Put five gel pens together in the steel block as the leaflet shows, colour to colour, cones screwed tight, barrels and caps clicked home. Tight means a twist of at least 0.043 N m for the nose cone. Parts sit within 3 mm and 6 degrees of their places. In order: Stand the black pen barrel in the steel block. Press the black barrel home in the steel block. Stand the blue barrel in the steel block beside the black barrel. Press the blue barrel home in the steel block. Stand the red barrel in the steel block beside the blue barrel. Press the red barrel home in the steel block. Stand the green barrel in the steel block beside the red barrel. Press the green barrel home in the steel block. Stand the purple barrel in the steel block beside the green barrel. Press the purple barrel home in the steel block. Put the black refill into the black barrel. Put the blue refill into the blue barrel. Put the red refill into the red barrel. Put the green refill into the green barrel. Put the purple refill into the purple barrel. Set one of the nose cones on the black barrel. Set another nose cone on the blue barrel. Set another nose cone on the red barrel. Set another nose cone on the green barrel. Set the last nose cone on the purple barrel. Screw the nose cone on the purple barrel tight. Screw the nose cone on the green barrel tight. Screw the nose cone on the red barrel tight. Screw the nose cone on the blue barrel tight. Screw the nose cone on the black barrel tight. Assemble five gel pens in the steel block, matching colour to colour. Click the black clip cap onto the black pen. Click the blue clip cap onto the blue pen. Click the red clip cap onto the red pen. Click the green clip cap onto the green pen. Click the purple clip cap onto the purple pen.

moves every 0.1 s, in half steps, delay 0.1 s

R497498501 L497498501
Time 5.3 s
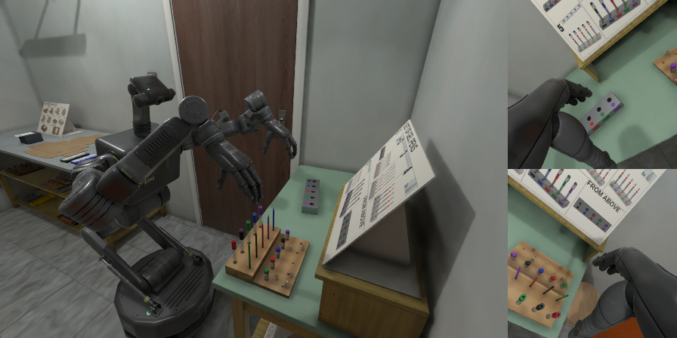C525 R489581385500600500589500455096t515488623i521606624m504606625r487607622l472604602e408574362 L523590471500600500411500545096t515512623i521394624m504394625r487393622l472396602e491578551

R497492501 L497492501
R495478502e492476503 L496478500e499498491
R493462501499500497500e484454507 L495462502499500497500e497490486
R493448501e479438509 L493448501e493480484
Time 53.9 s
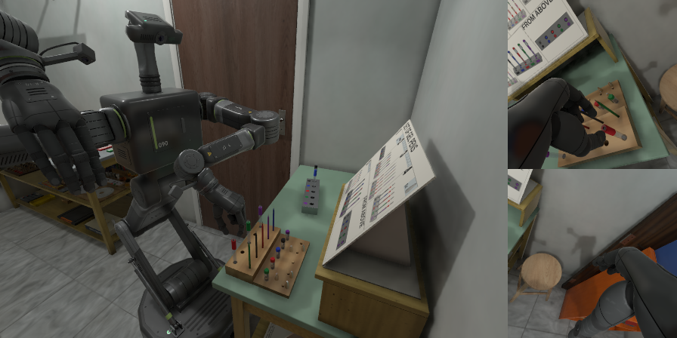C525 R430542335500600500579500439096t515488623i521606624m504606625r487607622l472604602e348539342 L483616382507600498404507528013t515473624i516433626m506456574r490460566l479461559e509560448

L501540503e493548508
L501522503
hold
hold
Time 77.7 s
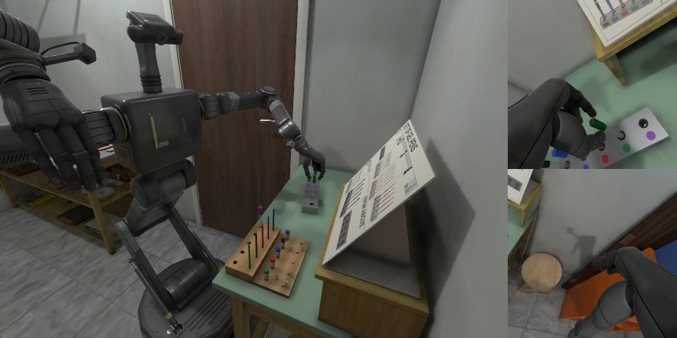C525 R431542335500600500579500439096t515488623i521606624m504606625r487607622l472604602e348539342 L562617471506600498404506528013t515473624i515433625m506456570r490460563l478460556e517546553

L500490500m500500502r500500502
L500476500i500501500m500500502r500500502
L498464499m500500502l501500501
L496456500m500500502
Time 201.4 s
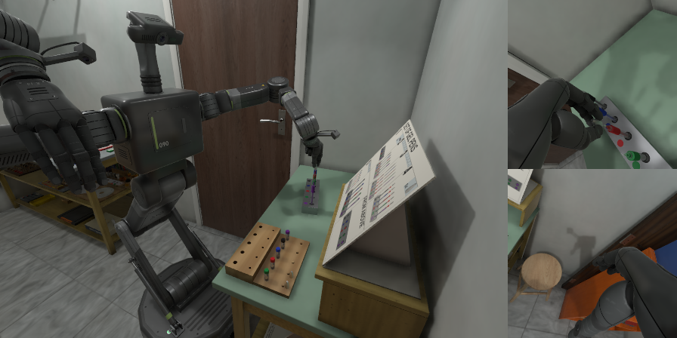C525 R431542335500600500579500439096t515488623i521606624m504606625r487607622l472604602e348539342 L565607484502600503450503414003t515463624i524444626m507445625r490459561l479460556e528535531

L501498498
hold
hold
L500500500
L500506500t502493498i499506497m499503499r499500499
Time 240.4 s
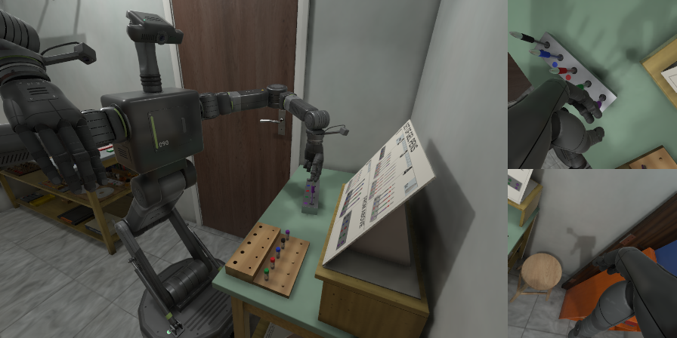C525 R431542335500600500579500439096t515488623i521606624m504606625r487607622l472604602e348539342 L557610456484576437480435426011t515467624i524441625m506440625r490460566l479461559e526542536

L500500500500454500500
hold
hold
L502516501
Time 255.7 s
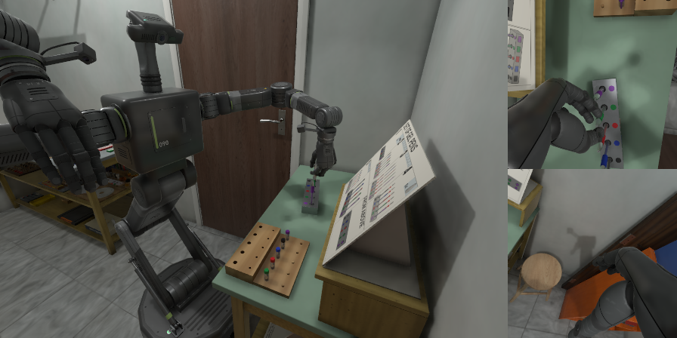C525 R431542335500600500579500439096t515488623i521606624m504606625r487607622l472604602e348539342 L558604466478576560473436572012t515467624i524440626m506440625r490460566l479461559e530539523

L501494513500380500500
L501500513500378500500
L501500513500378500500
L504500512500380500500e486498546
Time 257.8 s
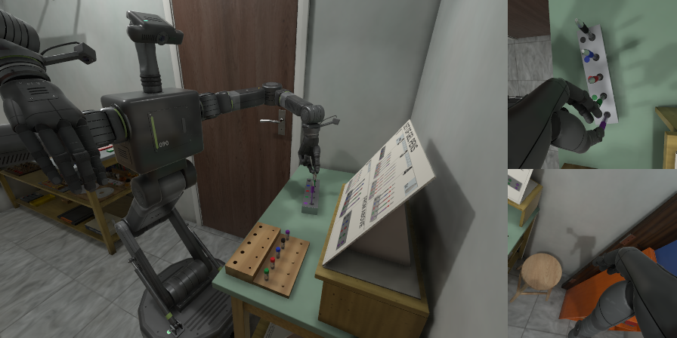C525 R431542335500600500579500439096t515488623i521606624m504606625r487607622l472604602e348539342 L562608468510576436512435425012t515467624i524440626m506440625r490460566l479461559e522541545

L502534501500508500500
L502524501500550500500
L499514502500596500500i500499500e506500491
L497510501502622501500i500496501m501495503
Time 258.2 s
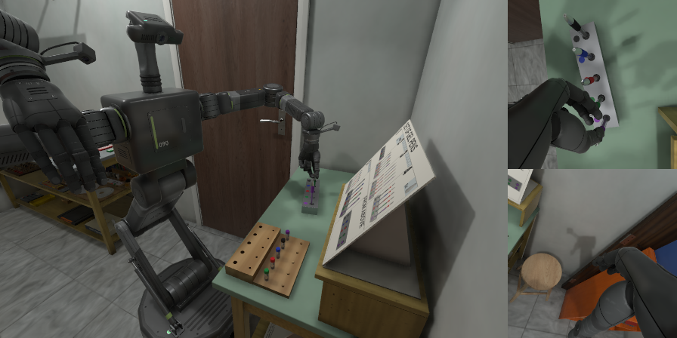C525 R430542335500600500579500439096t515488623i521606624m504606625r487607622l472604602e348539342 L562613468503576435503435424008t515467624i524443625m506444623r490460566l479461559e522543544

L497508501502630501500i500495501m501494503
L497508503500632500500i500494502m501492504
L498508504500632500500i500493502m501492504e515500469
L498508506500632500500m502491504e518498462
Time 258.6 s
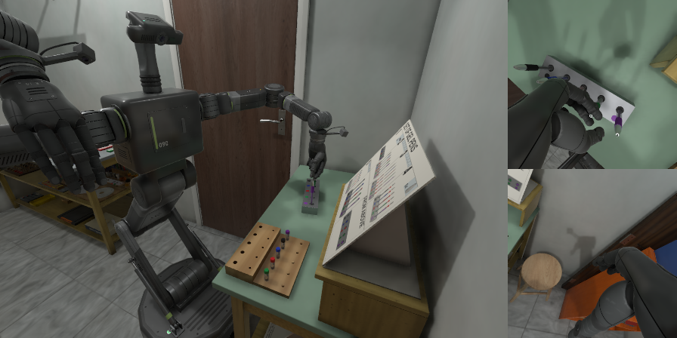C525 R430542335500600500579500439096t515488623i521606624m504606625r487607622l472604602e348539342 L559613469453577456444436448007t515467624i523444624m506445623r490460566l479461559e524543541

L498508506502632501500i500492502m502490504e515498463
L498510506502632501500i500492502m502490504e516504461
L500510506502632501500m502489504e512502466
L500510506501630503500i500492502e511502468
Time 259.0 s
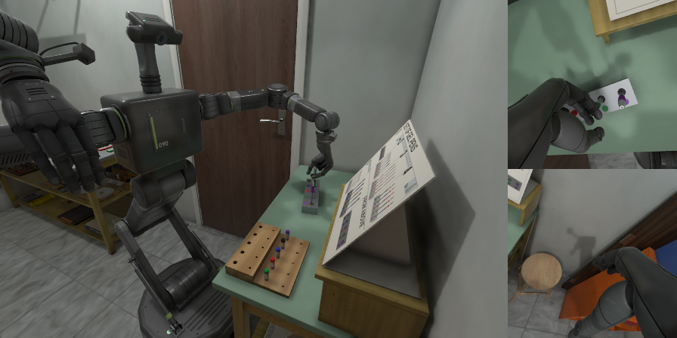C525 R430542335500600500579500439096t515488623i521606624m504606625r487607622l472604602e348539342 L559613471438577516425436519009t515467624i524442625m506443625r490460566l479461559e528542532

L500510506501632503500i500491502m502489503e509504473
L502512505502632501500m502489503e506504481
L502510505502632501500i500491502e502502490
L502512505502632501500e502504494
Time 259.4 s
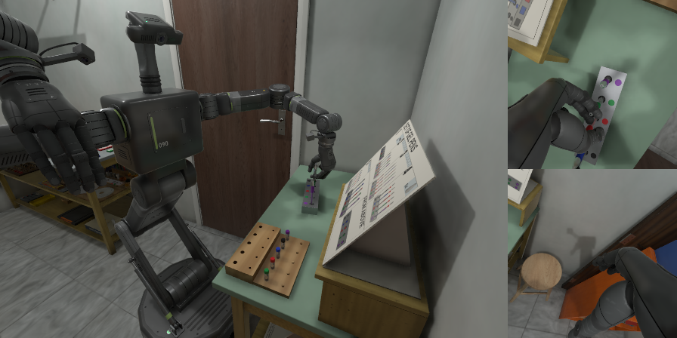C525 R430542335500600500579500439096t515488623i521606624m504606625r487607622l472604602e348539342 L560613473474577558468436570010t515467624i524441625m506441625r490460566l479461559e529542528

L502512505501630503500i500491502e498502504
L502512505501632503500m502490503e498506510
L502510505502632501500e496504516
L503512503502632501500i499491502m502491503e494502519
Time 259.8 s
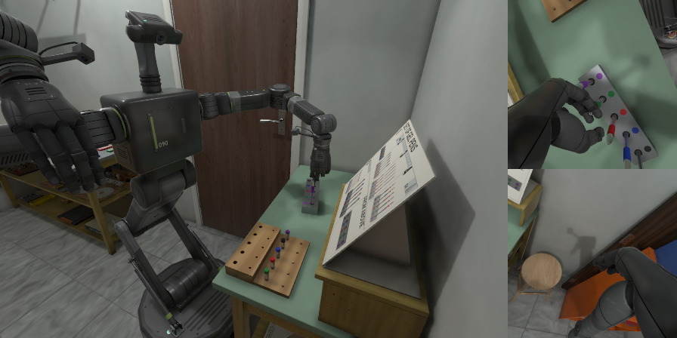C525 R430542335500600500579500439096t515488623i521606624m504606625r487607622l472604602e348539342 L563612473523577559526436573012t515467624i524440625m506439625r490460566l479461559e529542528

L503512503504630502500
L503512503504630502500
L501510503502624501500m502492503
L502496505502582501500m502493503
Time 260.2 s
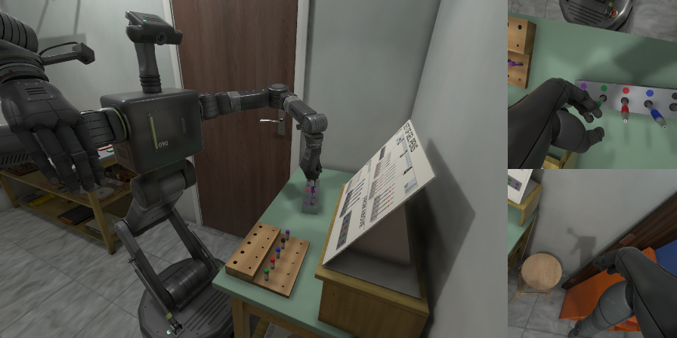C525 R430542335500600500579500439096t515488623i521606624m504606625r487607622l472604602e348539342 L564612471563577513575436516013t515467624i524440625m506439625r490460566l479461559e527543535

L502482505502526501500
L503482503502458501500e505486487
L501488503500406500500i499499500m502499501e510486470
L497494501501378498500i499503499m501503499
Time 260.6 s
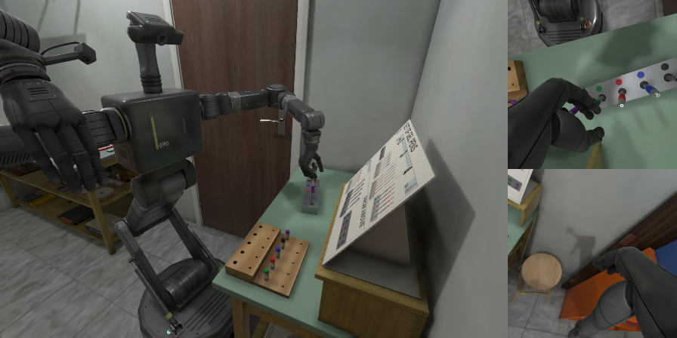C525 R431542335500600500579500439096t515488623i521606624m504606625r487607622l472604602e348540342 L565610472563577510576436513020t515467624i524432627m507431628r490460566l479461559e527541534

L497496501500370500500i499504499m501505498
L495500502500370500500i500504499m500506498
L497498503500370500500i500503500m500505498e506494481
L497498503500370500500i500503500m499505499
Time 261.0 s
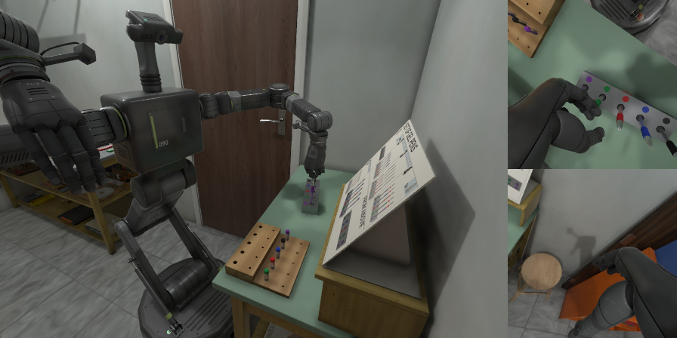C525 R431542335500600500579500439096t515488623i521606624m504606625r487607622l472604602e348539342 L564610473538577552545436562016t515467624i523437626m508436627r490460566l479461559e529541530

L497498501500370500500m499503499
L496500500500370500500m499501499
L497500501500370500500e500498506
L497498501500370500500
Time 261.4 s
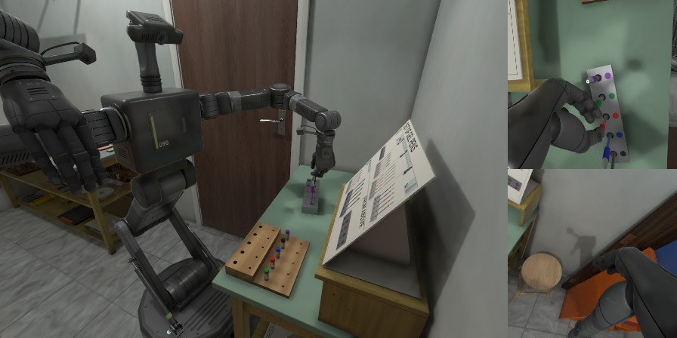C525 R431542335500600500579500439096t515488623i521606624m504606625r487607622l472604602e348539342 L560610474476576560473436571012t515467624i523440626m507440625r490460566l479461559e529541528

L498498499500370500500i501500499
L498498499501370498500
L498500499500370500500e490496530
L499498497500370500500
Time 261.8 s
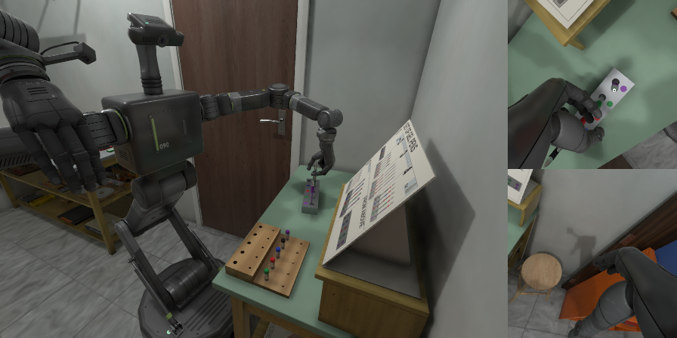C525 R431542335500600500579500439096t515488623i521606624m504606625r487607622l472604602e349540342 L559610472441576526430436531011t515467624i524441625m507440625r490460566l479461559e528542532

L499498497500370500500
L499500497500370500500
L501498498500370500500e486496533
L501498498500370500500
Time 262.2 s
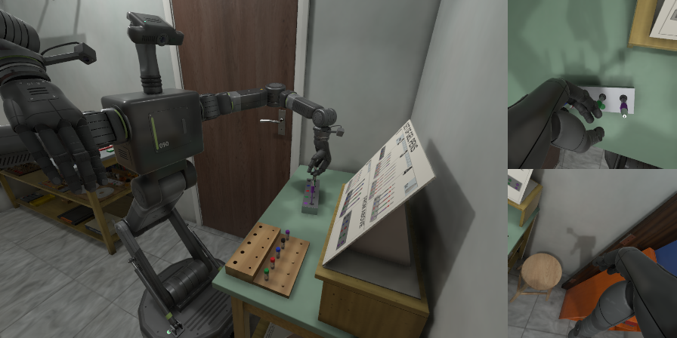C525 R431542335500600500579500439096t515488623i521606624m504606625r487607622l472604602e348540342 L559610470443577470432436465012t515467624i524440625m507440625r490460566l479461559e525542540

L501498498499368502500
L503500499499368502500
L504498500499378502500
L503498499500420500500
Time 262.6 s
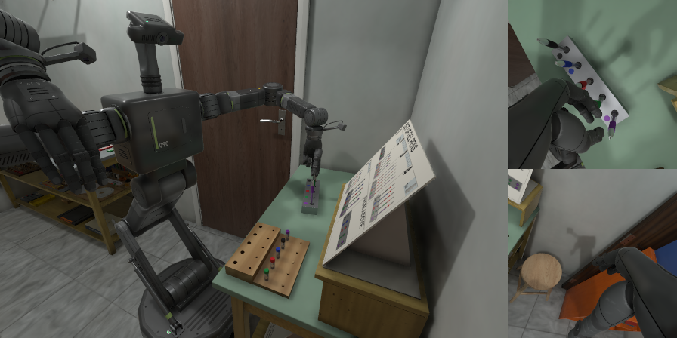C525 R431542335500600500579500439096t515488623i521606624m504606625r487607622l472604602e348539342 L561610468488576436485435425012t515467624i524440625m507440625r490460566l479461559e522541545

hold
Li500500501
hold
hold
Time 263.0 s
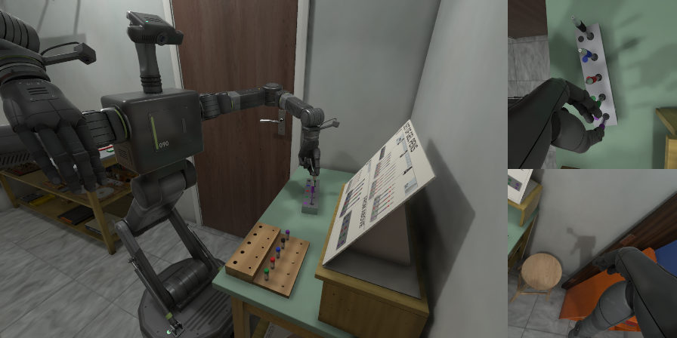C525 R431542335500600500579500439096t515488623i521606624m504606625r487607622l472604602e348539342 L562609468511576436512435425012t515467624i524440625m507440625r490460566l479461559e522542545

L500518500e504496495
L500532500500508500500
L500528500500548500500m499500501
L497514501502594501500m500498502
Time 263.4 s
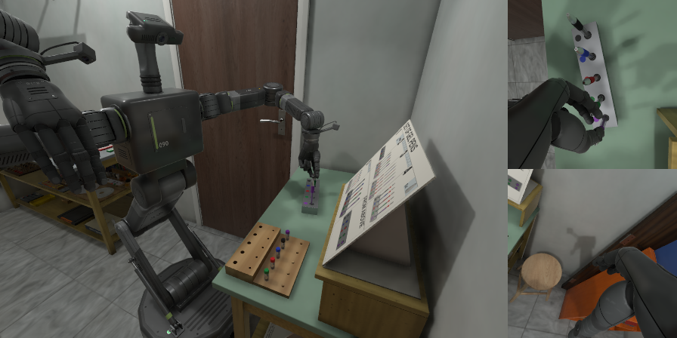C525 R430542335500600500579500439096t515488623i521606624m504606625r487607622l472604602e348539342 L562613467503576435503435424008t515467624i524443625m506444623r490460566l479461559e522542544

L497508503502624501500i500496501m500496503
L497506503502630501500i500494501m501495502e509500482
L498508504500632500500m501494502
L497506503500632500500i500493501m501493502
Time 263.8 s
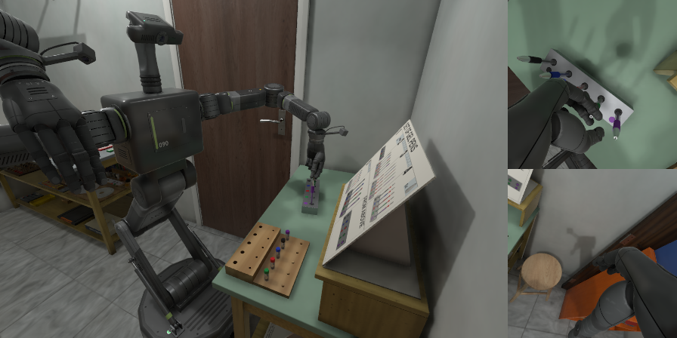C525 R430542335500600500579500439096t515488623i521606624m504606625r487607622l472604602e348539342 L560613468459577451450436442008t515467624i524444624m506443625r490460566l479461559e523542542

L498508506502632501500i500493501e518502462
L498506506502632501500i500492502m501493503e515498463
L498508506502632501500i500492502
L500508506500632500500i500492503m502493503
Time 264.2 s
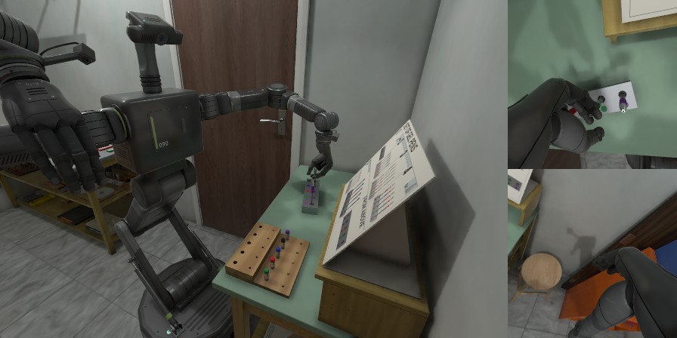C525 R430542335500600500579500439096t515488623i521606624m504606625r487607622l472604602e348539342 L559613471436577502423436502010t515467624i524442624m506441625r490460566l479461559e527542535

L500508506502630501500i500492503e510502470
L500508506501632503500i500491503m502493502e510500470
L500510504501632503500e508500475
L502510505502632501500e503500488
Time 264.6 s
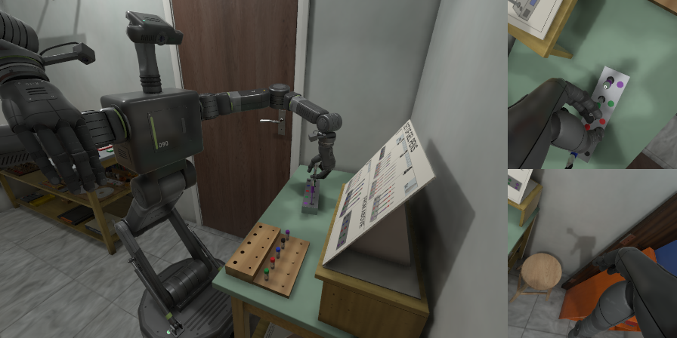C525 R430542335500600500579500439096t515488623i521606624m504606625r487607622l472604602e348539342 L560613473461577551453436561011t515467624i524441625m506440626r490460566l479461559e529542529

L502510505502632501500i500491502e503504493
L502510505502632501500e499500502
L503510503502632501500i499491501m502496501e498506510
Re496498500 L503508503502632501500i500490502e495502517
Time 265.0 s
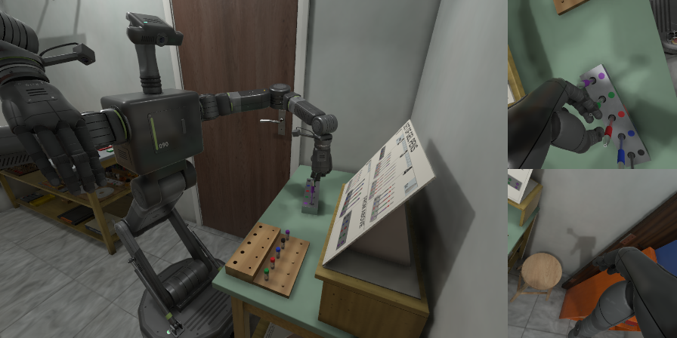C525 R430542335500600500579500439096t515488623i521606624m504606625r487607622l472604602e349540342 L562613473516577562518436575012t515467624i524441625m506439625r490460566l479461559e529542527

L503510503502632501500i499490502e493504523
L503510503501632503500m502496502e491502529
L501512503502630501500e489506532
L501508503502622501500m502498501e487508536
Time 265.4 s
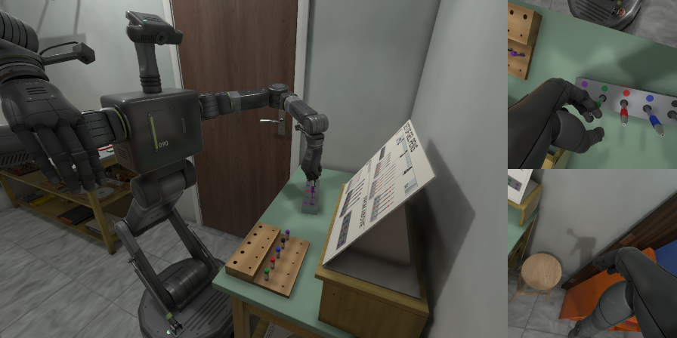C525 R430542335500600500579500439096t515488623i521606624m504606625r487607622l472604602e348539342 L564613472559576526569436533012t515467624i524441625m506438625r490460566l479461559e528542532

L501492503502582501500e490498524
L503480503502528501500
L501480503502458501500m501500501
L501488503502406501500i500498500m500502500
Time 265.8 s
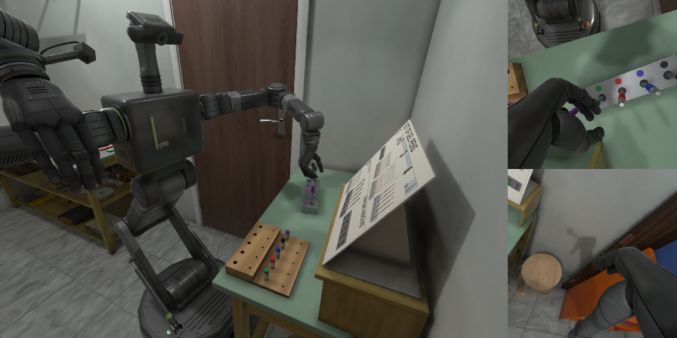C525 R431542335500600500579500439096t515488623i521606624m504606625r487607622l472604602e348539342 L565611471564576500576436501018t515467624i524432627m507435627r490460566l479461559e526541537

L497494501500378500500i500502500e512492466
Re500500500 L497496501500372500500i500503500m500504499
L497498501500368500500i500504499m500503499
L497502503500370500500i500505499m499502499e506498481
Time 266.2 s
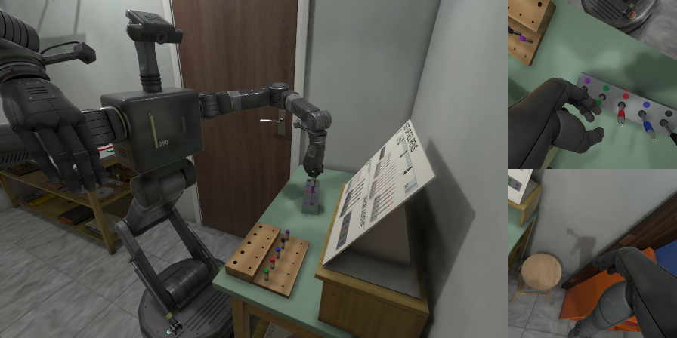C525 R431542335500600500579500439096t515488623i521606624m504606625r487607622l472604602e348539342 L564610473543577547552436556015t515467624i524434627m507439626r490460566l479461559e528540531

L497498503500370500500i500504499
L497498503501370498500i500503499
L495500502500370500500i500502499
L497498501501370498500e499500508
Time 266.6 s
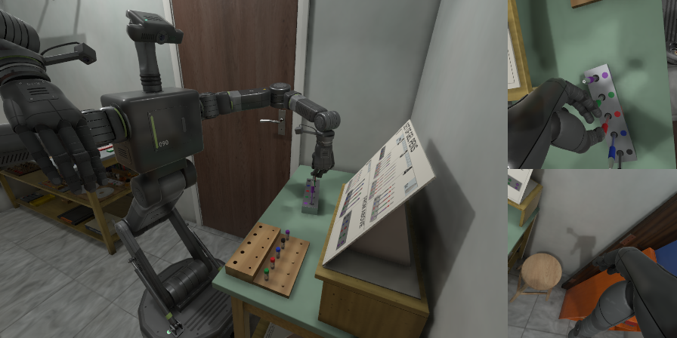C525 R431542335500600500579500439096t515488623i521606624m504606625r487607622l472604602e348539342 L561610474483576562480435574012t515467624i524439625m506440626r490460566l479461559e529541528

L498498499500370500500
L496498498500370500500
L498496499500370500500e491496529
L498500499501370498500
